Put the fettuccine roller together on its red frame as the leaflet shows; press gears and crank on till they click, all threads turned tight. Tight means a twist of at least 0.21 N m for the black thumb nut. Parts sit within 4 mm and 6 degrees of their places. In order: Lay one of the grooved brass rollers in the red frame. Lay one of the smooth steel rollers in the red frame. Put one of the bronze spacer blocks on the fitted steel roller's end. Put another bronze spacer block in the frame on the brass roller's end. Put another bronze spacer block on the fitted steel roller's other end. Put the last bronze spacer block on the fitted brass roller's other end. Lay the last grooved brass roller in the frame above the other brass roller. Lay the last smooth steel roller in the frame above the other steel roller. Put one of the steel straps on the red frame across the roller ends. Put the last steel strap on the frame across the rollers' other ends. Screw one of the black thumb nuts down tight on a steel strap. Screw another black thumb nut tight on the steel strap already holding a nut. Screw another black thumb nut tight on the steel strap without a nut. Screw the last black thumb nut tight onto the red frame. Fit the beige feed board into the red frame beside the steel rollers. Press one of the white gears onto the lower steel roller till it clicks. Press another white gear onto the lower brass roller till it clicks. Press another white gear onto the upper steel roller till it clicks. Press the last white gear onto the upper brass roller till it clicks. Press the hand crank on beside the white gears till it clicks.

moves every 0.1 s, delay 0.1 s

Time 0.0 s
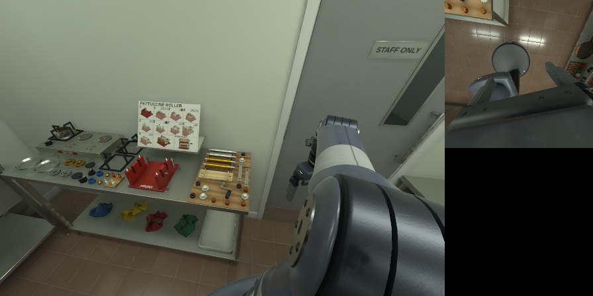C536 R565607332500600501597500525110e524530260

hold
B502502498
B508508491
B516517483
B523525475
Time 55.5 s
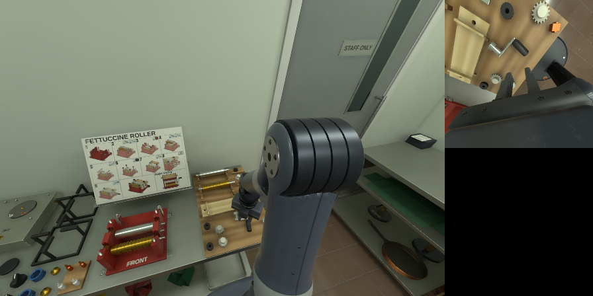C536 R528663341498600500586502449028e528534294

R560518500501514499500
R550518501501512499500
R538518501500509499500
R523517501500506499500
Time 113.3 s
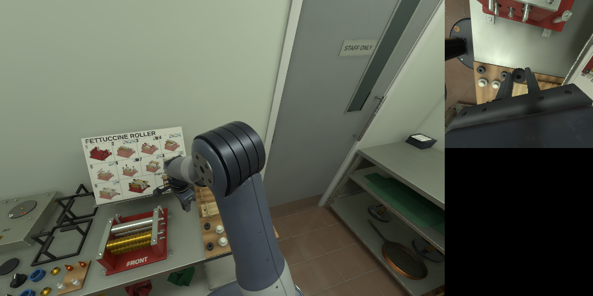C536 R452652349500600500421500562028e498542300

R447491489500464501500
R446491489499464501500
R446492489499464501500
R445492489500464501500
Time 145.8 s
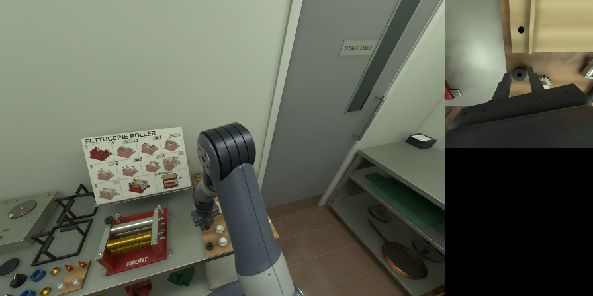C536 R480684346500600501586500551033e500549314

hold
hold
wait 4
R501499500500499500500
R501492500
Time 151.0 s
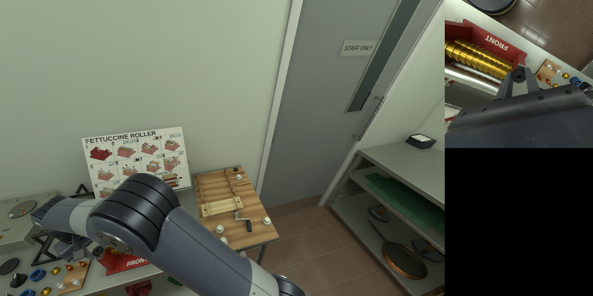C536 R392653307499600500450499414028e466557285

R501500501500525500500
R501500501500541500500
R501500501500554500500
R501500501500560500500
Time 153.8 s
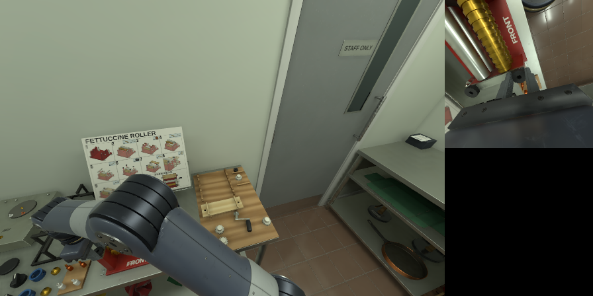C536 R392653307499600500504500400027e466557285

R501500500500483500500
R501499500500464500500
R501499500499453500500
R501499500499448500500
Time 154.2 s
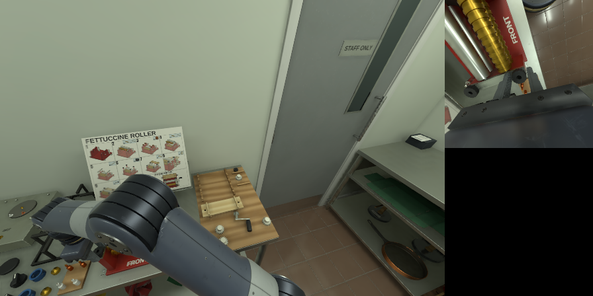C536 R392654307499600500535500406035e466557286

R501499500500448500500
R501499500500448501500
R501499500500447500500
R501499500500447500500
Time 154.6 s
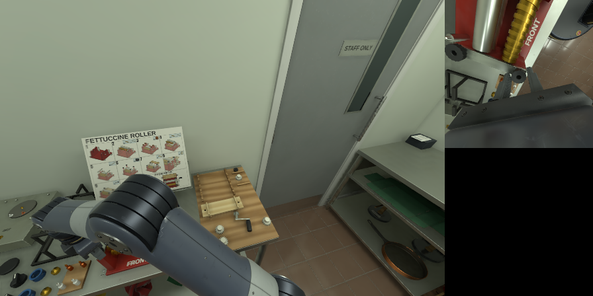C536 R392654307499600500591501459035e466557286

R501499499500447500500
R501499500500448500500
R501499500500448500500
R501500500500448500500
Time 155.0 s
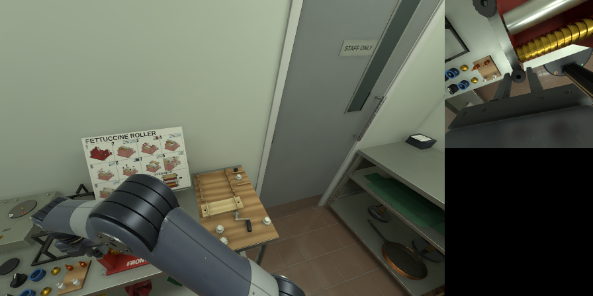C536 R392654307499600500593501536035e466557286

R501499500500448500500
R501499500500447500500
R501499500500449500500
R502500500500459500500
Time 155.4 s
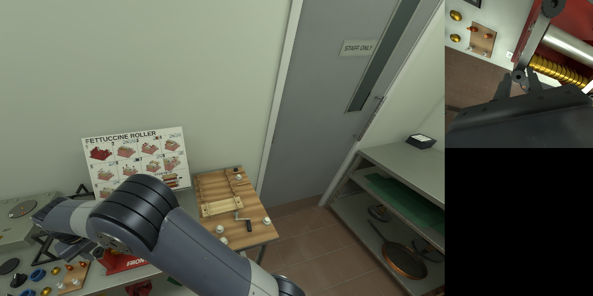C536 R392654307499600500540500592035e466557286

R502499499500472500481
R501499499500495500500
R501499500500517500500
R501499500500536500500
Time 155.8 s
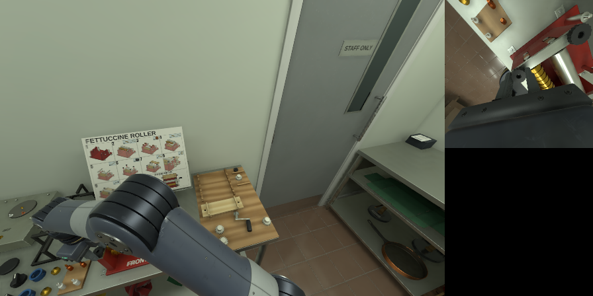C536 R392654307499600500516500599027e466557286

R501499500500547500500
R501499500500551500500
R501499501500553500500
R501499501500553500500
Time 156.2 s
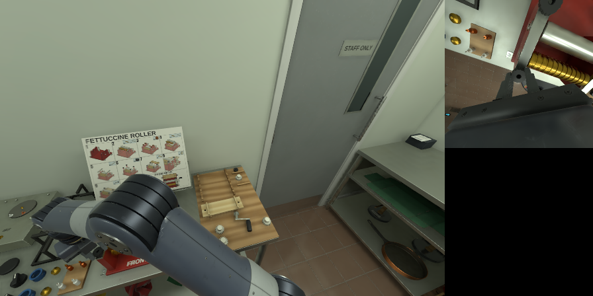C536 R392654307499600500575501566027e466557286

R501499501500553500500
R501499501500553500500
R502499501500552500500
R502499501500552501500
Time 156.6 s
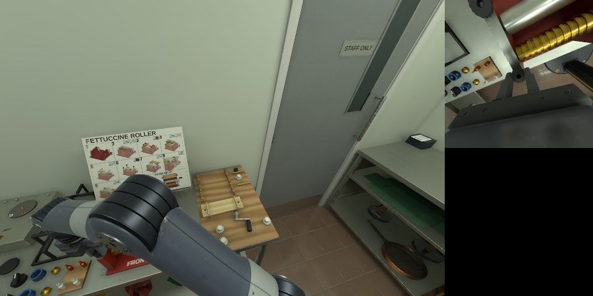C536 R392654307500600500600500493027e466557286

R502499501501553500500
R502499501501553500500
R502500501501553500500
R502500501500553500500
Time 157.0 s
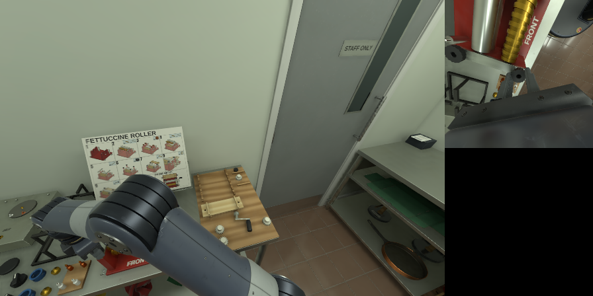C536 R392654306499600499565500424027e466557286

R503500501500551500500
R503499501501542500500
R503499500501530500500
R503499500500516500500
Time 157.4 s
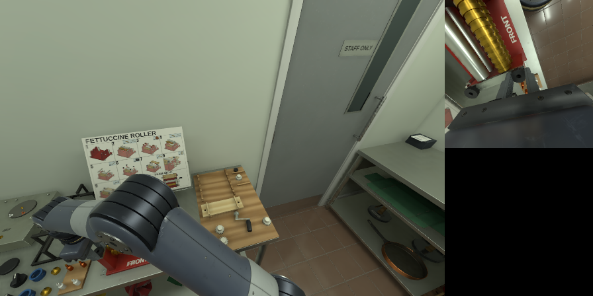C536 R392654307499600499503499400027e466557286

hold
hold
R501499500500500500500
hold
hold
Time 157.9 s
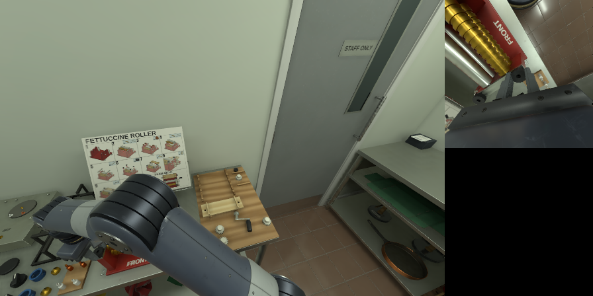C536 R392654307499600499493499400027e466557286

hold
R502499500501487500510
R503499500501472500508
R503499500500458500500
R501500500500447500500
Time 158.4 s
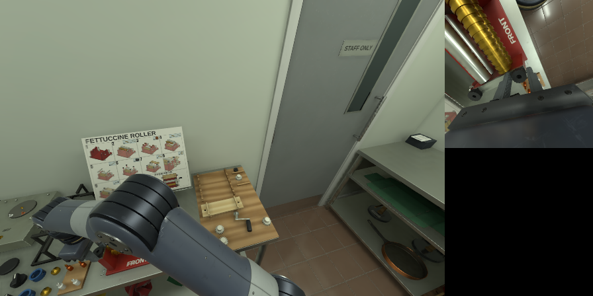C536 R392654307499600500521500402035e466557286

R501500500500442500500
R501499499500440500500
R501499500500440500500
R501499500500440500500
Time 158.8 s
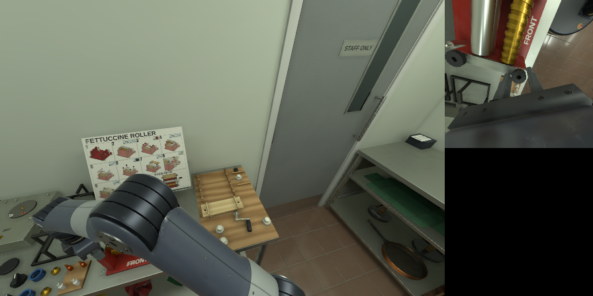C536 R392654307499600500588501453035e466557286

R501499500500441500500
R501499500500440500500
R501499500500440500500
R501499499500441500500
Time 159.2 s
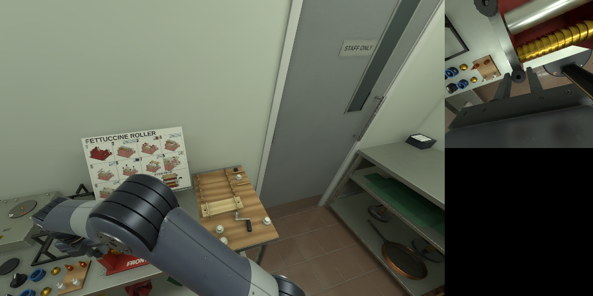C536 R392654307499600500591501541035e466557286

R501499499500441500500
R501499500500441500500
R501499500500440500500
R501499500500441500500
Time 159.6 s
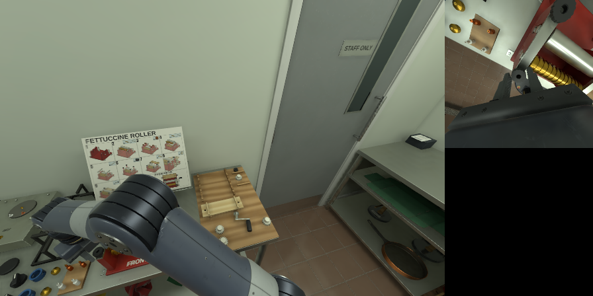C536 R392654307499600500526500596035e466557286

R501499500500440500500
R502499500500440500500
R502499500500441500500
R501499500500440500500
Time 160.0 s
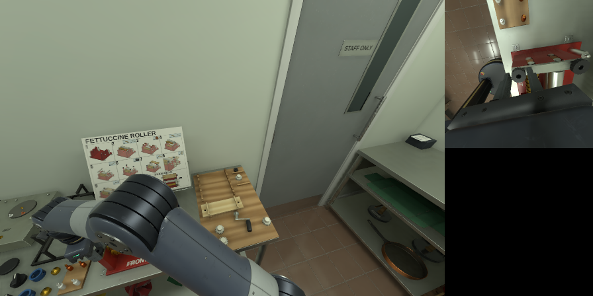C536 R393654307499600500441500581035e466557286

R501499500500440500500
R501500499500439500500
R501499499500441500500
R501499500500441500500
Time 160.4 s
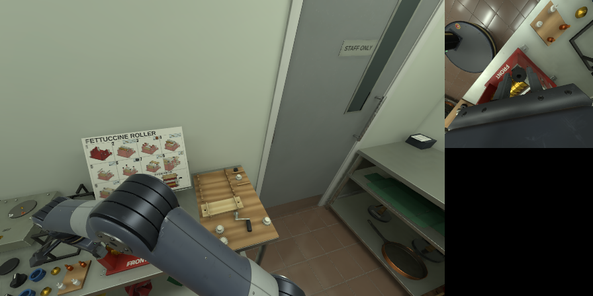C536 R392654307499600500400499503035e466557285

R501499500500441500500
R501499500500442500500
R501499500500452500500
R501499500500468500481
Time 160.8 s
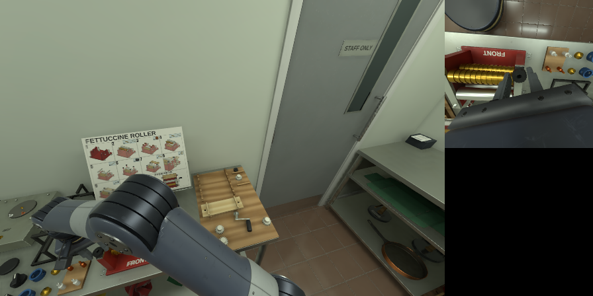C536 R392653307499600500432500427035e466557286

R501499500500494500500
R501499500500519501500
R501500500500541501500
R501500500500554500500
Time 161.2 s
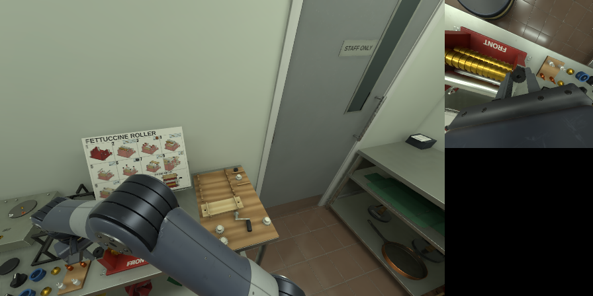C536 R392653307499600500430499429028e466557286

R502500500500559500500
R502500501500559500500
R502500501500560500500
R502500501500560500500
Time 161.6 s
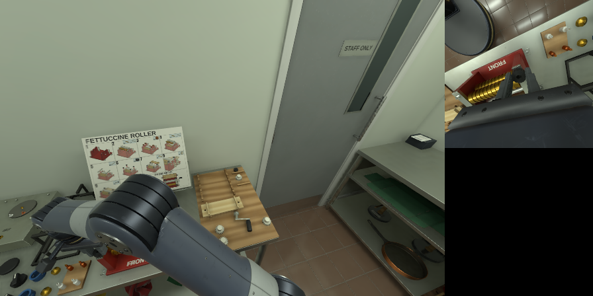C536 R392653307499600500400499508028e466557286

R502500501500561500500
R502500500500560500500
R502500500500560500500
R502500500500560500500
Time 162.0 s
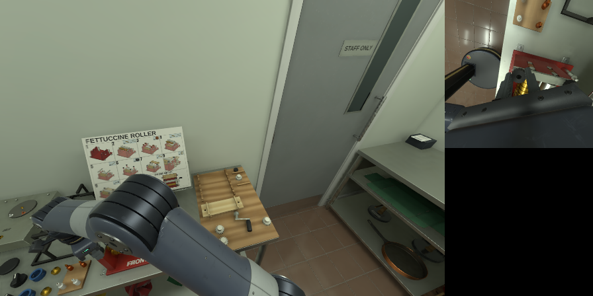C536 R392654307499600500445500584028e466557286

R502500500500559500500
R503500500500560500500
R503500500500560500500
R503500500500560500500
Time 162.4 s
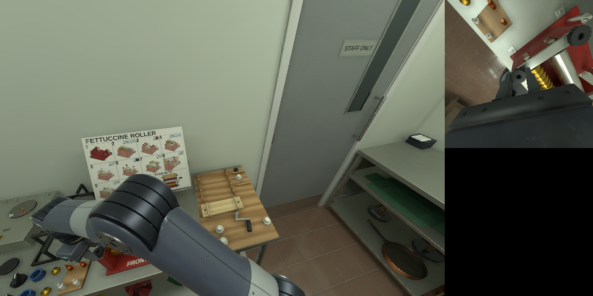C536 R392654307499600500531501595028e466557286

R503500500500559499500
R502500500500560499500
R502500500500560500500
R502500500500560500500
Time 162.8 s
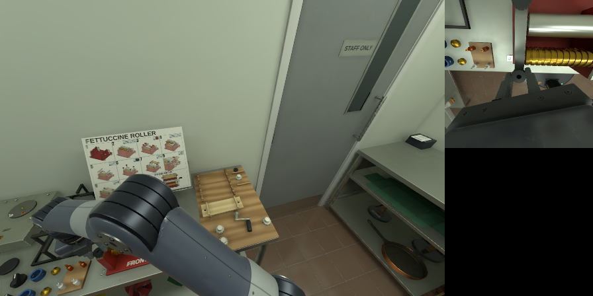C536 R392654307499600500594501535028e466557286

R502500500500560500500
R502500499500560500500
R502500499500560500500
R502500500500560500500
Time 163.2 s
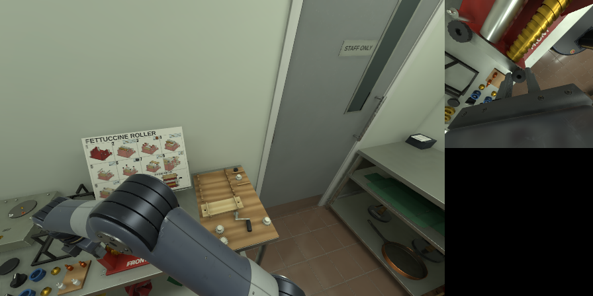C536 R392654307499600500586501449028e466557286

R502500500500560500500
R502500500500557500500
R501500500500548500500
R501500500500535500500
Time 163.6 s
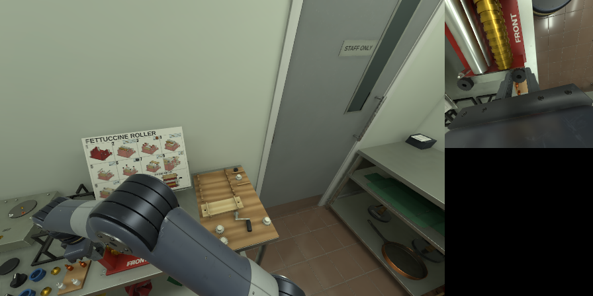C536 R392654307499600500517500401028e466557286

R501500500500518500500
R501500500500506500500
hold
hold
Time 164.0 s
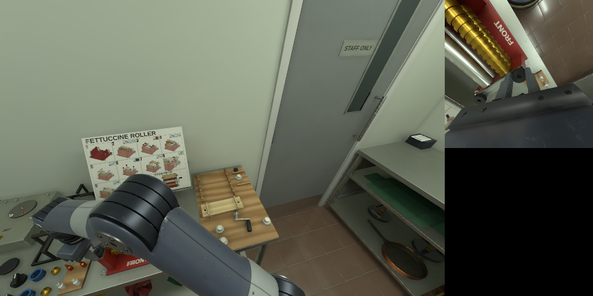C536 R392654307499600500493500400028e466557286

R501500500500487500510
R501500500500473500507
R501499500500458500500
R501499500500446500500
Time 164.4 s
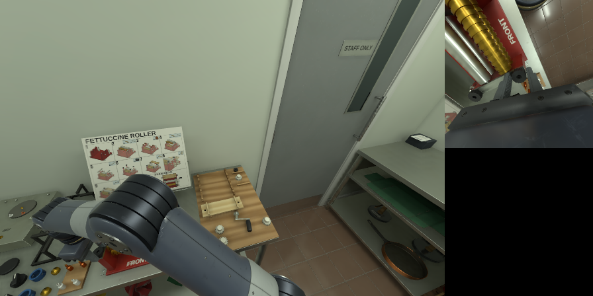C536 R392654307499600500520500402035e466557286

R501499500500441500500
R501499500500440500500
R501499500500440500500
R501499500500440500500
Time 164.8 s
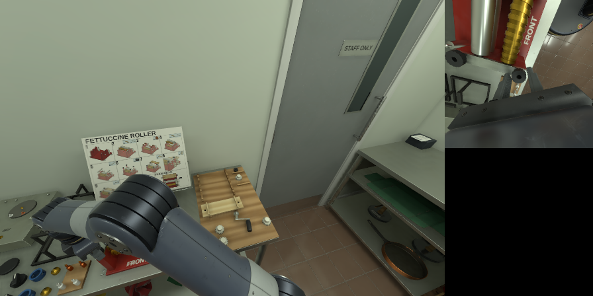C536 R392654307499600500588501453035e466557286

R501499499500441500500
R501499499499441500500
R502499500499440500500
R502499500500439500500
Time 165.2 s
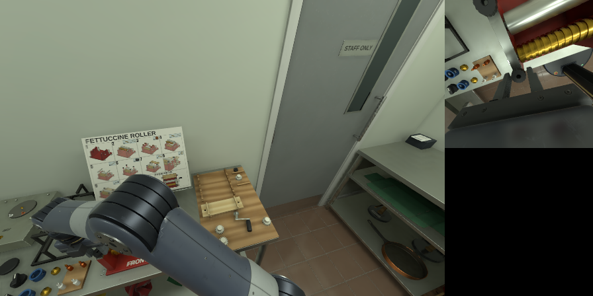C536 R392654307499600500592501539035e466557286

R501499500500440500500
R501500500500440500500
R501500500500441500500
R501499500500440500500
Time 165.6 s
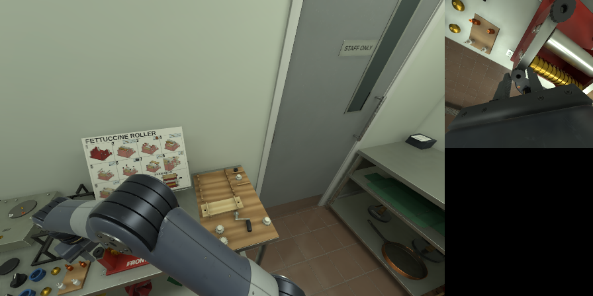C536 R393654307499600500526500596035e466557286

R501499500500440500500
R501499500500440500500
R501499500500440500500
R501499499500441500500
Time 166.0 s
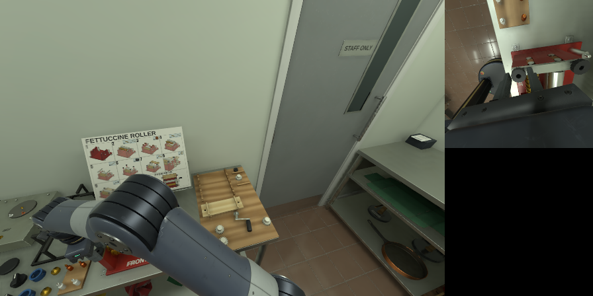C536 R392654307499600500441500580035e466557286

R501499499500440500500
R501499500500440500500
R501499500500440500500
R501499500500440500500
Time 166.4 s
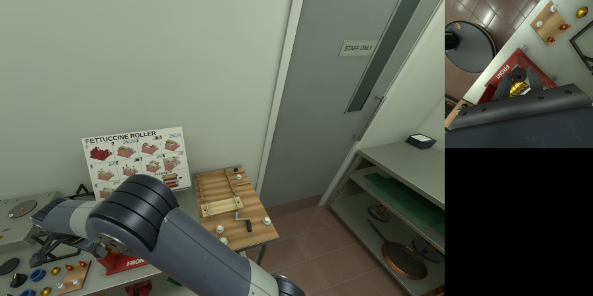C536 R392654307499600500400499504035e466557285

R501499500499440500500
R501499500499442500500
R501500500500453501500
R501500500500467501481
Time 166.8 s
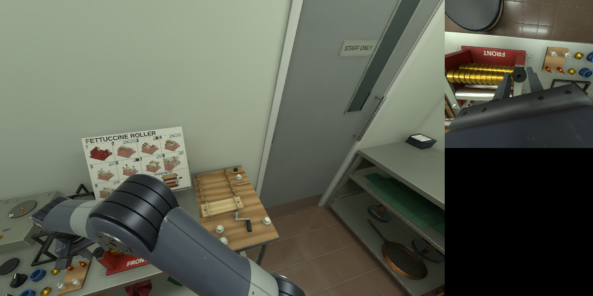C536 R392654307500600500432499427035e466557286

R501499500500494500500
R502499500500520500500
R502499500500541500500
R502499500500553500500
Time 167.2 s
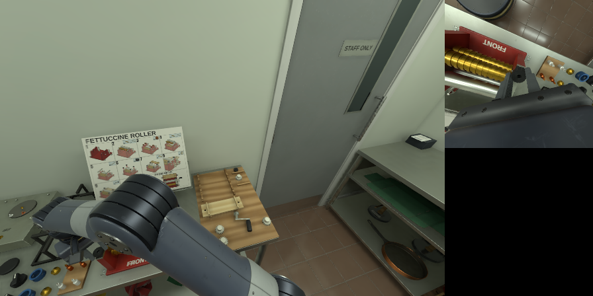C536 R392654307499600500430499429029e466557286

R502499500500559500500
R502499500500560500500
R502499500500560500500
R502499500500561500500
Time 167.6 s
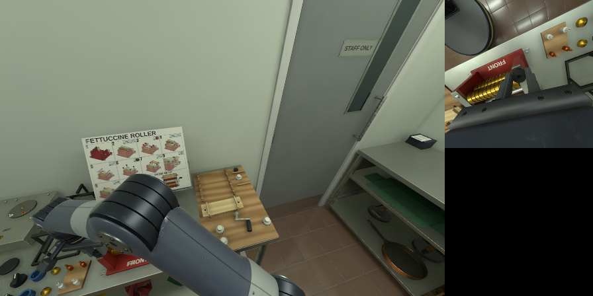C536 R392654307499600500400499508029e466557286

R502499500500560500500
R502499500500560500500
R502499500500559500500
R502499500500559500500
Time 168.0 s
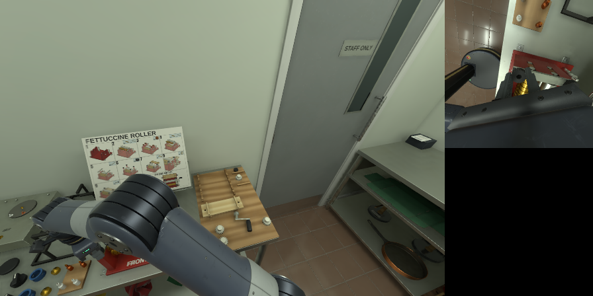C536 R392654307499600500445499583029e466557286

R502499500500560500500
R502499500500561500500
R502499500500561500500
R502499500500560500500
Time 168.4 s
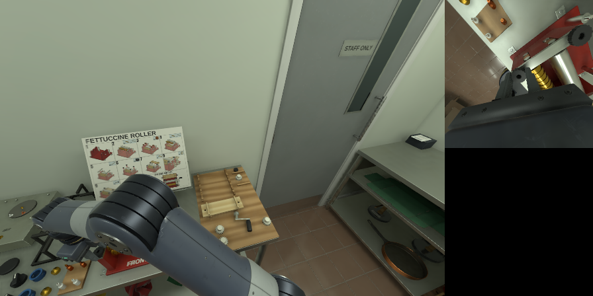C536 R392654307499600500531500595029e466557286

R502499500500560500500
R502499500500560500500
R502499500500559500500
R502499500500560500500
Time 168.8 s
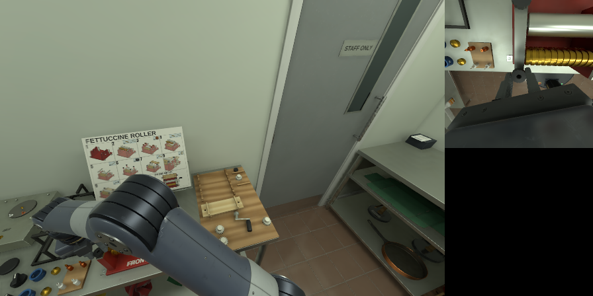C536 R392654307499600500594501535029e466557286

R502499500500560500500
R502499500500559500500
R502499500500560500500
R502499500500560500500
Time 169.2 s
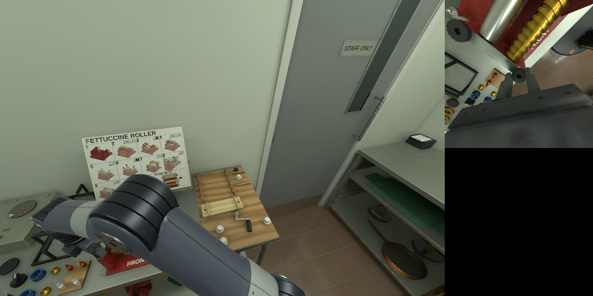C536 R392654307499600500586501449029e466557286

R502499500500560500500
R502499500500558500500
R502499500500548500500
R502499500500535500500
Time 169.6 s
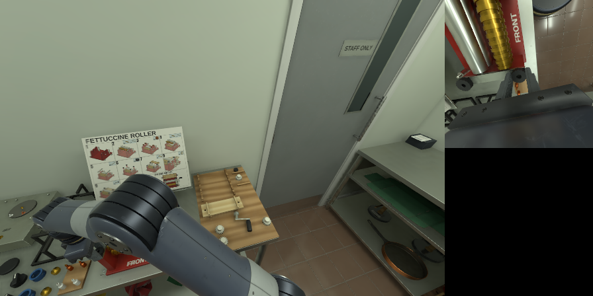C536 R392654307499600500517500401029e466557286

R502499500500518500500
R502499500500506500500
hold
hold
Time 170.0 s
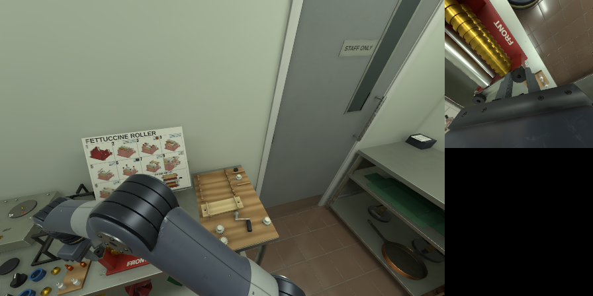C536 R392654307499600500493499400029e466557286

R502499500500487500510
R502499500500473500506
R501499500500457500500
R501499500500446500500
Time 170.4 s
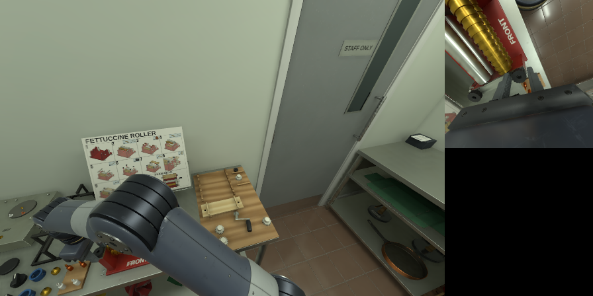C536 R392654307499600500520500402035e466557286

R501500500500441500500
R501499500500441500500
R501499499500440500500
R501499499500439500500
